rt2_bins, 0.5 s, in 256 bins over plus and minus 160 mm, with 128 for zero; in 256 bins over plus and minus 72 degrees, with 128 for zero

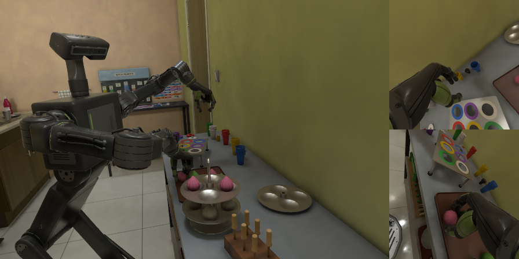R 346 128 32, 0 0 -100, 34 94 0, 50, tips 15 14 125, 24 79 125, 6 80 125, -10 41 66, -22 39 60. L 420 358 271, 0 0 -100, -94 -34 0, 32, tips 15 -23 124, 24 -70 125, 6 -70 125, -10 -40 66, -22 -39 60. Base. Camera 645 -784 479, -23 94 -25, 97 22 -7

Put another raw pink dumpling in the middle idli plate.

0 128 129 128 128 128 128 154 128 134 128 128 124 128 128 123 128 128 128 128 128 128 128 128 128 128 128 128 128 171 128 128 128 128 128 128 128 128 128 128 128 128 128 128 128 128 128 128
